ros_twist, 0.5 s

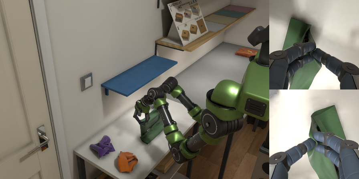R 618 -150 113, 5 -1 -100, -97 24 -5, 0, tips 0 -6 143, 12 6 145, -12 6 145. L 608 48 118, 5 1 -100, 94 34 5, 0, tips 0 6 143, 12 -7 145, -12 -7 145. Camera -189 1071 1093, 55 -67 -50, -76 -64 1

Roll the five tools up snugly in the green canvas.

right_twist: {linear: {x: -0.036, y: -0.001, z: 0.032}, angular: {x: 0.02, y: 0.05, z: 0.00}}
right_gripper: {position: 0.000}
right_thumb: {thumb_x: 0.000, thumb_y: 0.000, thumb_z: 0.000}
right_index: {index_x: 0.000, index_y: 0.000, index_z: 0.000}
right_middle: {middle_x: 0.000, middle_y: 0.000, middle_z: 0.000}
left_twist: {linear: {x: -0.037, y: -0.002, z: 0.034}, angular: {x: -0.01, y: 0.05, z: 0.00}}
left_gripper: {position: 0.000}
left_thumb: {thumb_x: 0.000, thumb_y: 0.000, thumb_z: 0.000}
left_index: {index_x: 0.000, index_y: 0.000, index_z: 0.000}
left_middle: {middle_x: 0.000, middle_y: 0.000, middle_z: 0.000}
